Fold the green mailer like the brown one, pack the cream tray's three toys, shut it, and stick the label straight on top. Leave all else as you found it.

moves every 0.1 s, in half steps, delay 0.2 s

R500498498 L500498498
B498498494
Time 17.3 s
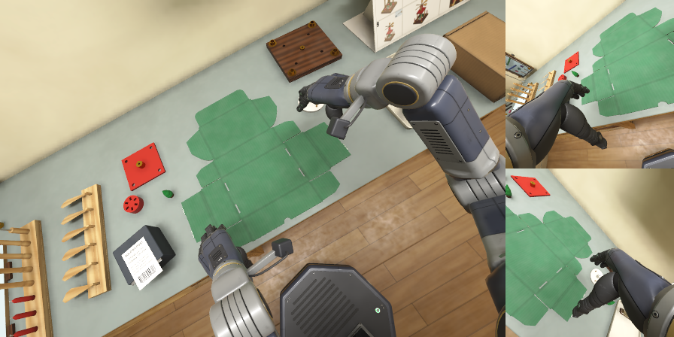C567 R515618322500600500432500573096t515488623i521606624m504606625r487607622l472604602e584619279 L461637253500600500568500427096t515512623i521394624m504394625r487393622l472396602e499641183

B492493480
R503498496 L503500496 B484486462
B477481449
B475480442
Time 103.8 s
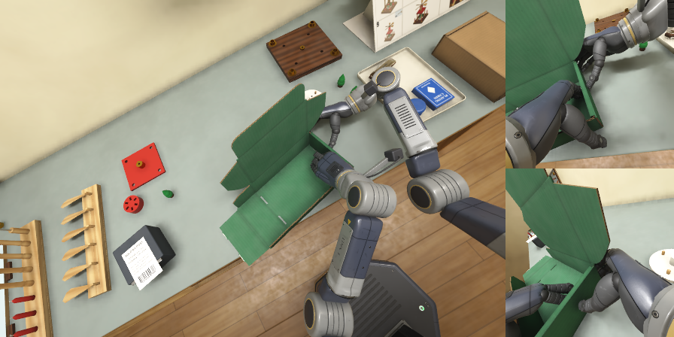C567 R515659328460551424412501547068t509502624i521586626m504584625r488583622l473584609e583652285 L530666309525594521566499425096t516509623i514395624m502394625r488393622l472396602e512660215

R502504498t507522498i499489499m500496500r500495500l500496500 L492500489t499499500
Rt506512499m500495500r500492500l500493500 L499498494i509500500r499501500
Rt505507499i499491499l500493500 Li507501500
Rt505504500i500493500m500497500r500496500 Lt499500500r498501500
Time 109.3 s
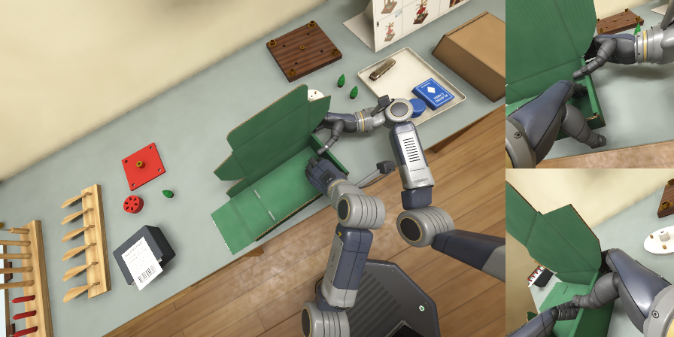C567 R511653326426520435434500575067t523505625i521587626m504587626r488588622l472590609e577666267 L526666305525594522563501423096t515508623i521394624m504393625r488392621l472396602e510664211

hold
Rt475503497 Lr497509503
Lr496510503
hold
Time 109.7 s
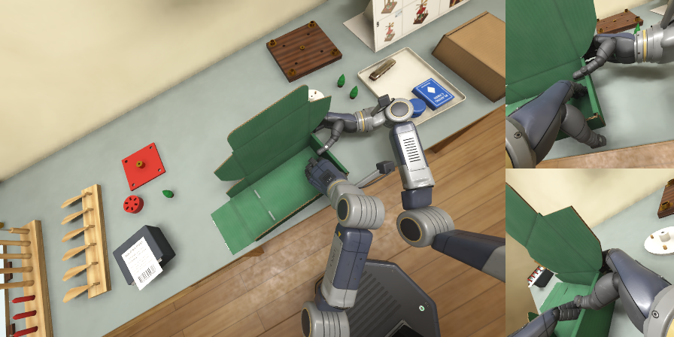C567 R511653326426520435434501575067t520506624i521587626m504587626r488588622l472590609e577666267 L526666305525594522563501422096t515508623i521394624m504393625r488392621l472396602e510664211

Rt475503496 Lt501500500
hold
Rt474504496
Lr496511503
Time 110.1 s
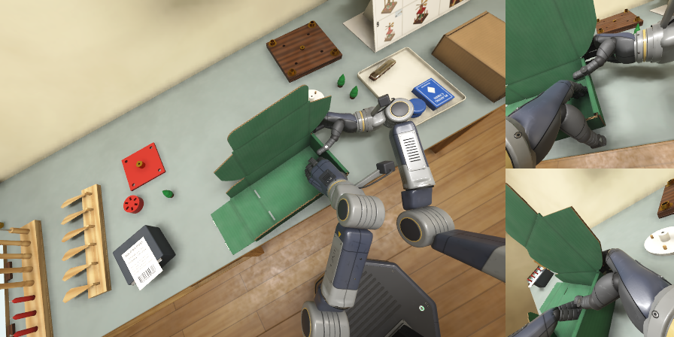C567 R511653326426520435434501575067t519506624i521587626m504587626r488588622l472590609e577666267 L526666305525594522563501422096t516508623i521394624m504393625r488392621l472396602e510664211

hold
Rt474503496 Lt499500500
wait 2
Rt474504496 Lr497512503
hold
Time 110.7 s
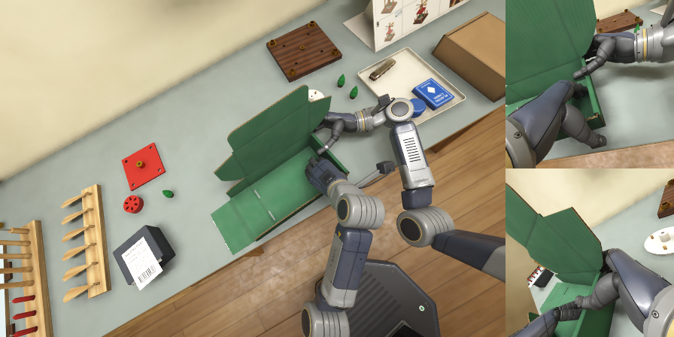C567 R511653326426520435434501575066t518506624i521587626m504587626r488588622l472590609e577666267 L526666305525594522563501422096t516509623i521394624m504394626r488392621l472396602e510664211

hold
Rt474503496 L503520496
hold
Lm500504500
Lr496513503
Rt488508500i500495500m500494500r500495500l500495500 L501514494
Rt495513500i500489500m500488500r500488500l500488500 L498500490493502495500
Rt496513500i500489500 L491486480493506495500m500501500
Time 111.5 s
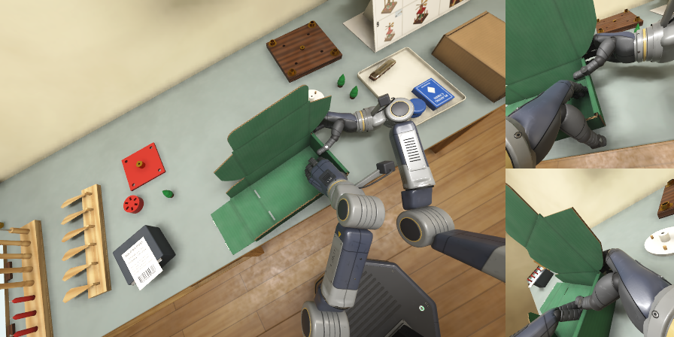C567 R511653326426520436434501575067t517505624i521587626m504587626r488588622l472590609e577666267 L526666305525594522563501422096t516509623i521394624m504395625r488392621l472396602e510663211

Rt493511500i500496500m500494500r500495500l500496500 L479480466490514498500t500503501m500497500r498510502
Rt491508500i500496499m500498499r500496500l500497500 L466480456487520504500t500504500r499501500
Rt492523497i500489498m500495498 L452484456482524509500m500497500r501494499
Rt493538492i500482496m500491497 L443488461478526513500t500501500r501492498
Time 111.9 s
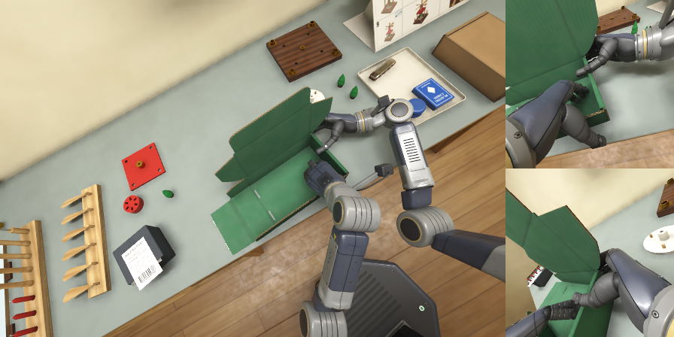C567 R511654326426520435434500575054t526509625i521578626m504577626r488577622l472579609e578666266 L523663299526595514557497418096t515510623i521394624m504396625r484405624l472396602e507663211

Rt493539490i500482496m500491497r500494499 L441490462475526514500r502492498
Rt493531490i499480495m500487497l500496500 L439492462477526517500r502494498
Rt491511497i499484497m500489499l500490500 L437494460477526517500
Rt490497503i500489499m500492500r500498500l500489500 L437500462480522513500
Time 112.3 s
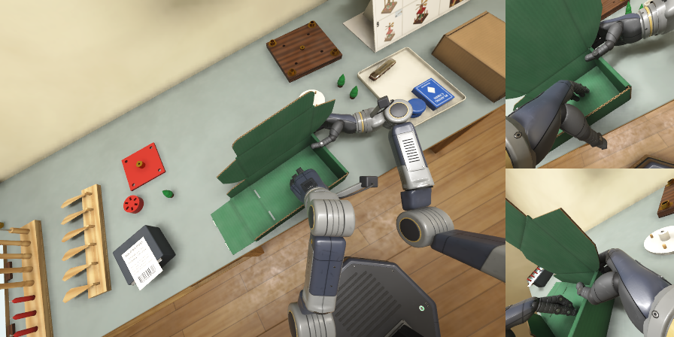C567 R511654326426520436434500575017t527539619i521570624m504571623r488572621l472576609e577666266 L510661289517598494541487410096t515513623i521394624m504394625r486396622l472396602e499659212

Rt490489505i500494499m500496500 L436514468489512508500
Rt490487504i500497499m500498500 L445528475495506503500
Rt489488503i500499500m500499500 L470534483
R502510498t489493502i500497500m500496500l500496500 L491534491
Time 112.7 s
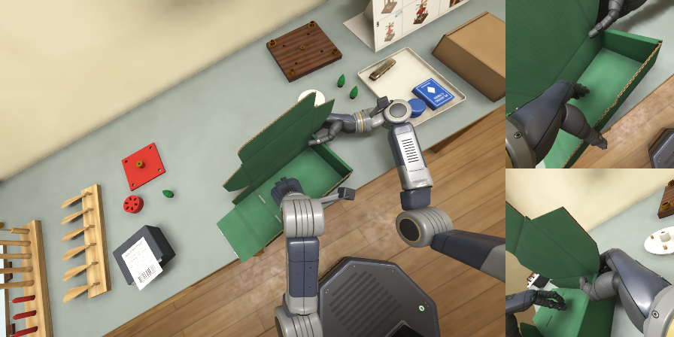C567 R511654326426520436434499575014t526537621i521565625m504565624r488569621l472565609e578666266 L496662281507598481530479407096t516513623i521394624m504394625r487394621l472396602e493659209

R502498500t490494502 L501536492t498498501
R505486509502498500500t490494501i500498500m500497500 L501540492e501514482
R516472525507498497500t492494501 L501540492t498497501
R530462539511498492500t496495501 L501538494490498496500t499495502
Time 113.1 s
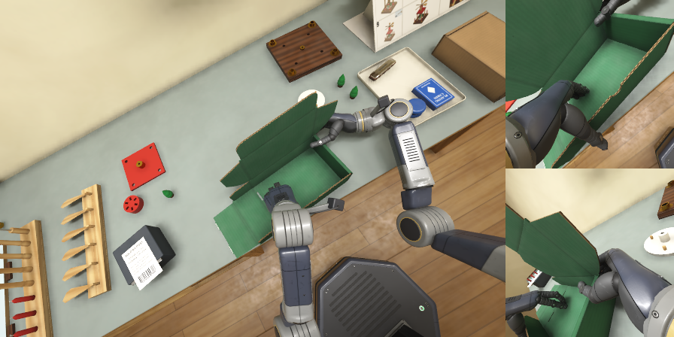C567 R511653326427521435434499575018t521531623i521564625m504564625r488569621l472562609e577665268 L493665280505599484529483406096t515515622i521394624m505394624r487393621l472396602e493661205

R540456541516504486500t499495501i500508501m500509501r500503500l500509500 Lt499494502
R545454533519512483500t499492501i500512501m500513501r500507500l498516500 Lm499500503
R531464519514514488500m500511500l499515500
R511484506t500496500i500505500l501509500 Lt500495502
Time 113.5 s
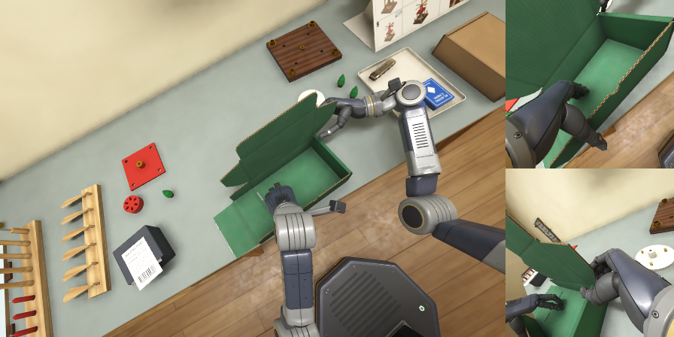C567 R519645334427533440435497576028t515524624i521567625m504567625r488570621l472566609e579660275 L494665280504599485530485406096t514514622i521394624m505394624r487393621l472396602e493662205

Lm499499503
R496502501
R498502502 L498502502500500500500t500495502m498499503
Lt501496501
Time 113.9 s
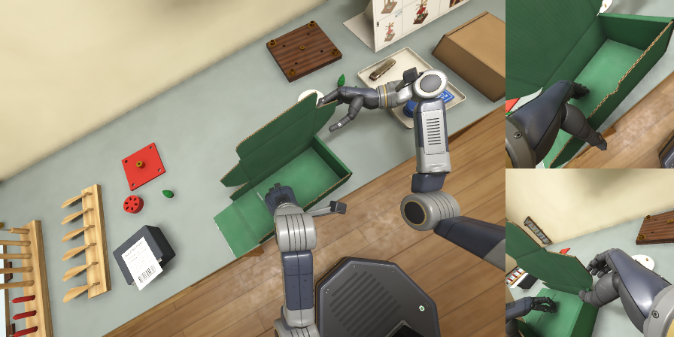C567 R522641336426538445439496579041t515519624i521575626m504575625r488576621l472578609e579660276 L494665280504599486530486406096t514513623i521394624m505394625r487394621l472396602e493662205

Lm499500500
Lt501498501m501500499
Lm501503499
L502506498t501500500m501503499
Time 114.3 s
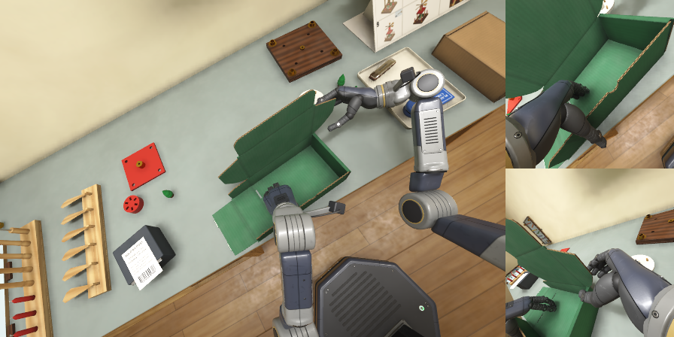C567 R521642336426538444439496579041t515519624i521575626m504575625r488576621l473578609e579660276 L493665280503599487529487405096t515510623i521394624m503391627r487393621l472396602e493662205

R510484498505508497500 L505520495492500497500t500501499m501504499
R525466496511516492500 L507536491487498494500t500503499m501504500
R534468475512520490500 L510540489485498494500t499503499
R535486447512522490500 Lm501506503
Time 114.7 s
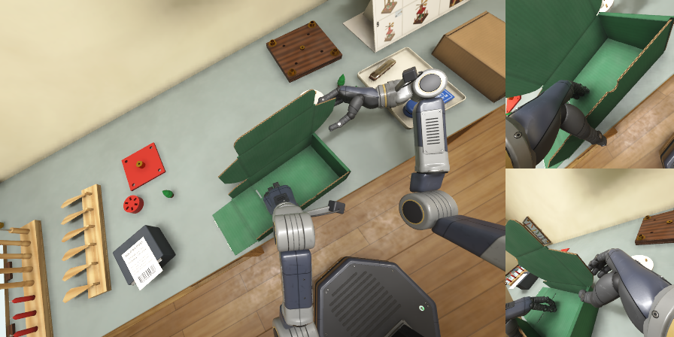C567 R522640336425539447441496580041t515519624i521575626m504575625r488576621l473578609e579661275 L493665280504599486529486405096t516509624i521394624m504391624r487393621l472396602e493662205

R523498429509520491500 Lt500501500m501508505
R508498422507518493500 Lt500501500m502508505
R483498428509520493500 Lm502509506
R461500439511526496500i501495499 Lm502509506
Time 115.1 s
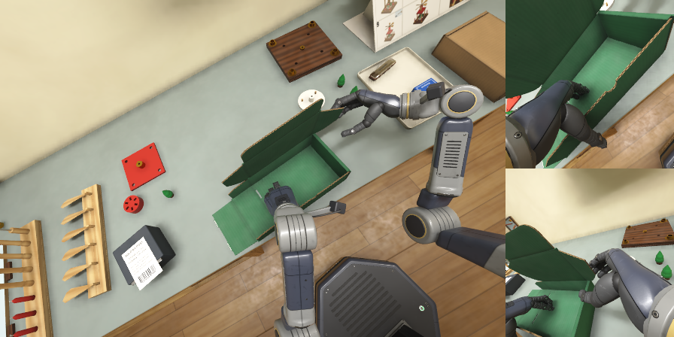C567 R530636327421549464454492589043t515519624i521577626m504576625r488576621l473578609e582668266 L493666280503599487531487406096t515512623i521394624m503390622r487393621l472396602e494663204

R445500453510530498500i501494499
R434502467512532500500i501493499 Lm502510506
R430504483512532500500 Lm502511505
R432504497510532502500 Lm502511505
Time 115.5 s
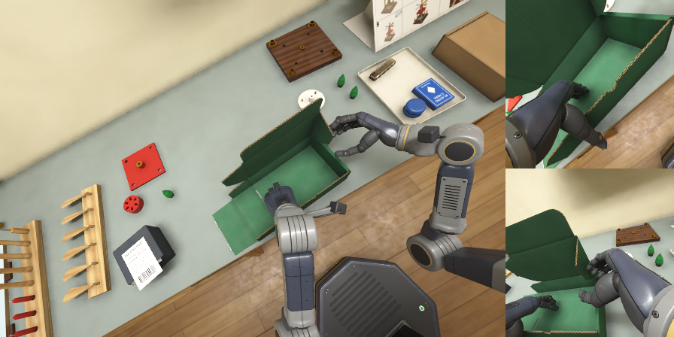C567 R522636314417554488476486596042t515519624i521576625m504575625r488576621l473578609e585676249 L493666280503599488531488406096t515512623i521394624m503391624r487393621l472396602e494663204

R445502500510528504500 L507540491m502512505
R467498493508522501500
R507494469504514501500i500501500 Lm502513504
R544488442i500502501 Lm502513504
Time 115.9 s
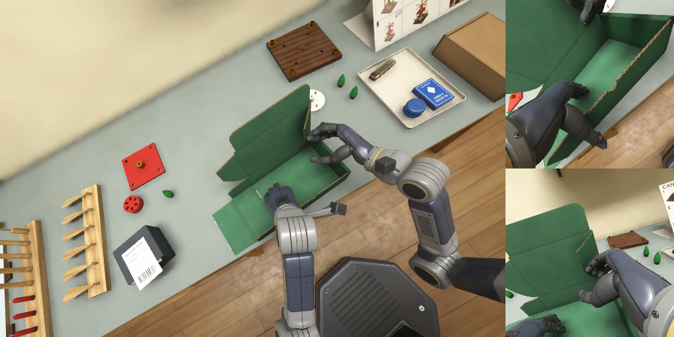C567 R510637313416553511498478597040t515519624i521572625m504575625r488576621l473578609e584677243 L493666280503599489531488406096t515512623i521394624m504391625r487393621l472396602e494663204

R542490452 Lm502514504
Ri500502500
R500502500i500501500
Ri500501500 Lm501515504
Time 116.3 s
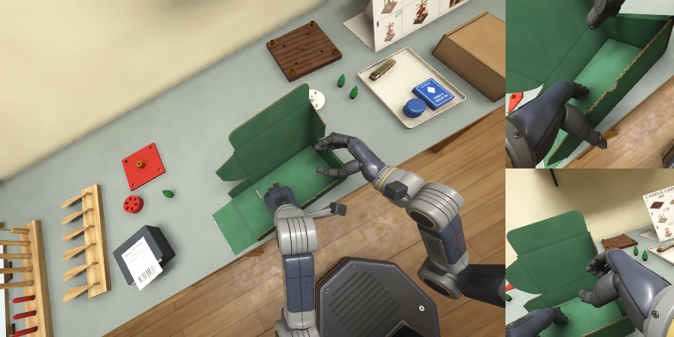C567 R516634304416552515503476597041t515519624i521574625m504575625r488576621l473578609e589679238 L493666280502599489531489406096t515512623i521394624m504391625r487393621l472396602e494663204

R500502502 Lm501515504
Lm501516504
hold
R500502500500498498500t500495500i500505500m500505500r500505500l500505500 L507538491m501516503
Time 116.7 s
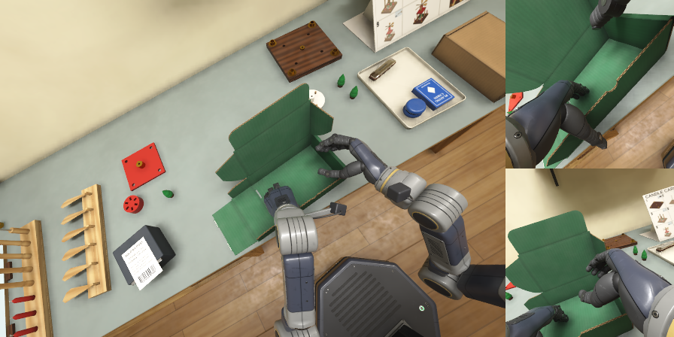C567 R516635304416552515503477597041t515519624i521575625m504575625r488576621l473578609e589679238 L493666280502599489531489406096t515512623i521394624m504391625r487393621l472396602e494663204

R506504499502490486500t500486500i500514500m500513500r500513500l500513499 L507530493m501517503
R511504496504482474500t500479500i500521500m500521500r500519501l500519496 L505520495480500489500
R511504494504478472500t500475499i500524499m500525500r500523500l500520493 L505510495483500489500
R514504490505478470500t500481498i500517498m500519500 L505502495
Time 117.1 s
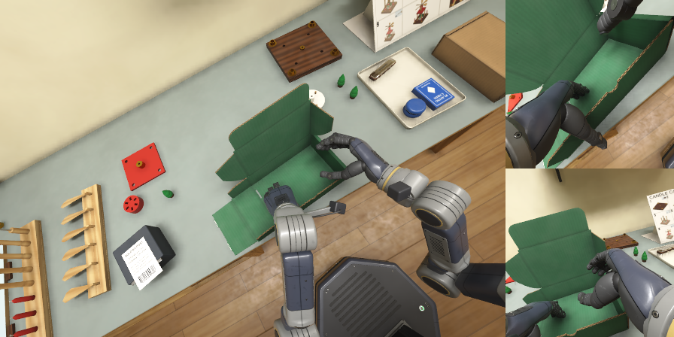C567 R517635304420558511496476597059t515510625i521584626m504584625r488584622l472588609e588679239 L493665281503599487531487406096t515512623i521394624m504393625r487393621l472396602e494662204

R514502490507478471500t500490498i500509498r500509499 L503494496489500492500m501515503
R514502490507478471500r500505500l500502499 L501488494493502493500m501509501
R514504490505478470500 L498490488499504492500m500502500
R514504490504478472500 L495494481502504488500m499489498
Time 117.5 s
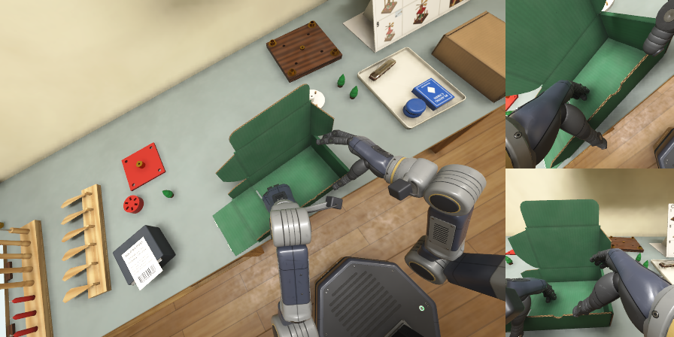C567 R521637302436576501472476593096t515488623i521605624m504606625r487605621l472604603e581675249 L493664280508598482529481406096t515512623i521394624m505408628r487393621l472396602e493660207

R512506490504480472500 L492498476504504488500m499486497
R512506490505480470500 L494500477504504488500m499488498
R511506492505478470500 L494500477504504488500
R511508492505478470500 L494500477506506489500
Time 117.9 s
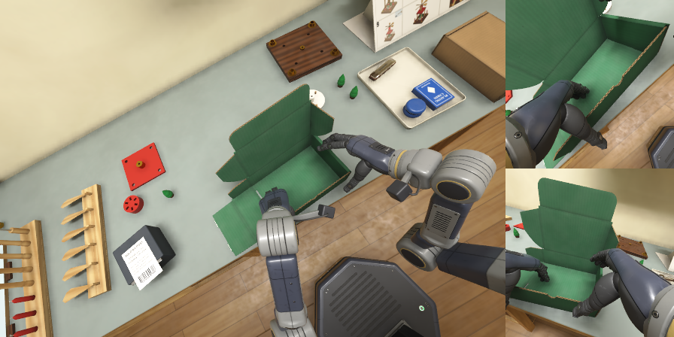C567 R524639300454589494452481586096t515488623i521606624m504606625r487607622l472604602e576670256 L491663276515598485524481405096t515512623i521394624m504396626r487393621l472396602e492662204

R510508489505480470500 L494502477506506489500
R506504491504482474500e511480546 L494500477504504488500
R501502494503484478500e554480579 L495500481504504490500
R505510495501488482500e577476587 L498502486503504494500
